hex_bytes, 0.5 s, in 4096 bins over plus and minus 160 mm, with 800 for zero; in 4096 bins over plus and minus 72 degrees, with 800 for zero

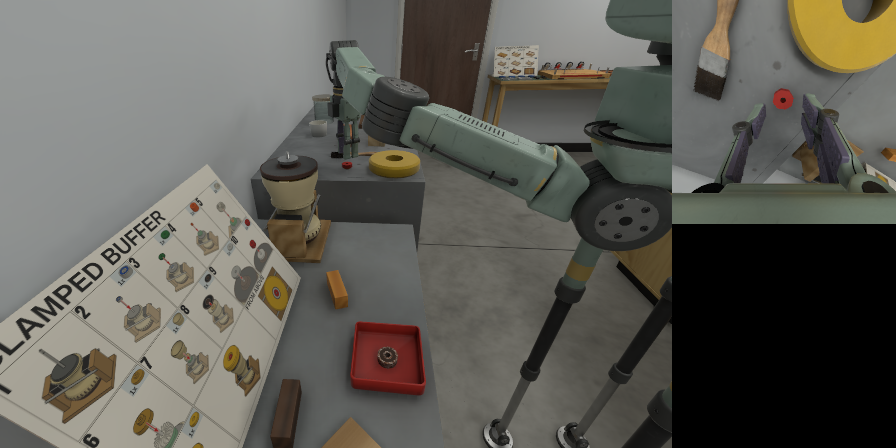R 18 310 923, 0 100 -1, 46 -1 -89, 47. Camera 470, -2 52 85, 100 4 0

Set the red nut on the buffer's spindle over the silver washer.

80F7EF87E8008008009C4
